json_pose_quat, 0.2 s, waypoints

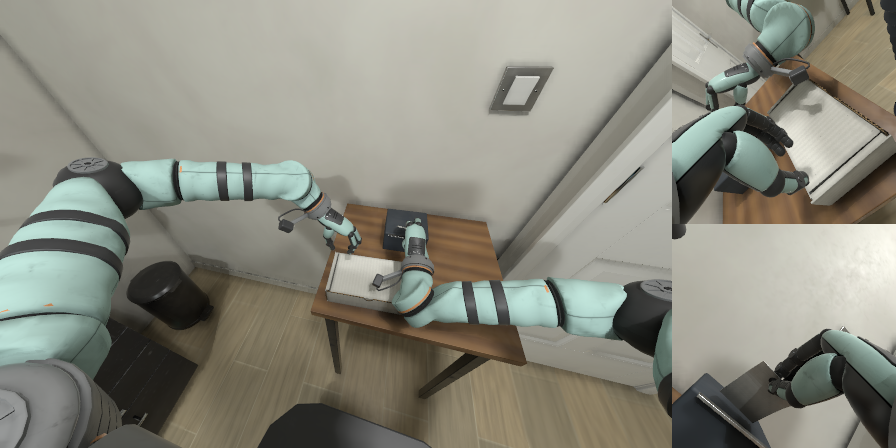R 577 -28 932, 85 4 -52, 52 3 85, 0, tips 13 35 103, 18 42 104, 3 42 105. L 486 128 917, 0 1 -100, -7 100 1, 30, tips 13 -18 104, 18 -61 105, 3 -60 105. Base. Camera 153 25 1353, 67 23 -71, 28 -96 -4
{"right": {"position": [0.577, -0.028, 0.932], "rotation": [0.337, 0.601, 0.632, 0.355], "gripper": 0.000, "thumb": [0.013, 0.035, 0.103], "index": [0.018, 0.042, 0.104], "middle": [0.003, 0.042, 0.105]}, "left": {"position": [0.486, 0.128, 0.917], "rotation": [0.002, -0.037, 0.999, 0.004], "gripper": 0.030, "thumb": [0.013, -0.018, 0.104], "index": [0.018, -0.061, 0.105], "middle": [0.003, -0.060, 0.105]}, "base": [0.000, 0.000, 0.000]}

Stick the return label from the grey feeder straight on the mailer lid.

{"right": {"position": [0.556, -0.015, 0.940], "rotation": [0.352, 0.592, 0.624, 0.370], "thumb": [0.017, 0.061, 0.089], "index": [0.016, 0.025, 0.094], "middle": [0.005, 0.032, 0.099]}, "left": {"rotation": [0.002, -0.037, 0.999, 0.002], "gripper": 0.031, "thumb": [0.013, -0.017, 0.105]}}
